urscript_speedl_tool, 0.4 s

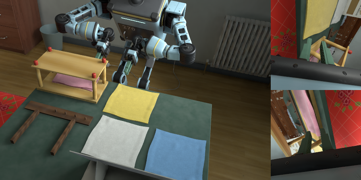R -179 907 1305, -31 52 -79, 20 85 48, 23. L 8 906 1231, -32 52 -79, -20 -85 -48, 23. Base. Camera 981, 4 65 76, 100 -7 0

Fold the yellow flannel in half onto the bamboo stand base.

speedl(in_tool([0.000, 0.000, 0.000, 0.00, 0.00, 0.00]), a=5) # right
rq_move(202) # right
speedl(in_tool([0.000, 0.000, 0.000, 0.00, 0.00, 0.00]), a=5) # left
rq_move(202) # left
set_base([-0.007, 0.176, -0.088])
